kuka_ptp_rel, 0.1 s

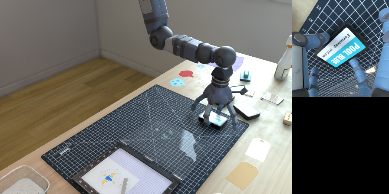R joints 3 14 85 1 -99 89, 382 -17 25, 0 0 -100, -4 -100 0, 58, tips 0 -38 146, 90 0 144, 0 37 146, -90 0 145. Torso joints 684. Base. Camera 674 -780 634, -53 64 -56, 77 64 1

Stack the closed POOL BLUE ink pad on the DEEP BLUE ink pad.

GRIP(43.4)
